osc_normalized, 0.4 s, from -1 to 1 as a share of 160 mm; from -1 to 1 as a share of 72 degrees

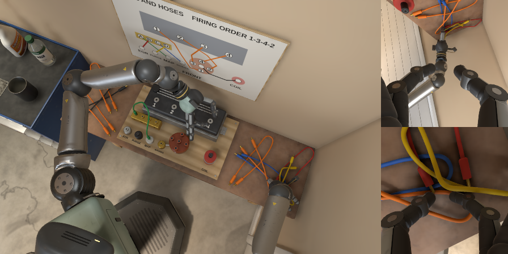R 747 -166 24, 27 2 -96, 15 -99 2, 19, tips 0 -22 145, 23 102 130, 0 14 145, -23 102 130. L 595 207 326, 33 -69 -64, 94 18 29, 26, tips 0 23 145, 23 -100 131, 0 -21 147, -23 -101 131. Base. Camera 359 -40 1309, 15 25 -96, 85 -53 0

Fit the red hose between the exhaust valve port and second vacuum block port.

[0.103, 0.120, 0.244, 0.000, 0.000, 0.000, 0.63, 0.000, -0.045, 0.024, 0.000, 0.027, -0.021, 0.000, 0.089, 0.034, 0.000, 0.028, -0.028, -0.001, 0.000, 0.001, 0.000, 0.000, 0.000, 0.60, 0.000, 0.000, 0.000, 0.000, 0.000, 0.000, 0.000, 0.000, 0.000, 0.000, 0.000, 0.000, 0.000, 0.000, 0.000]
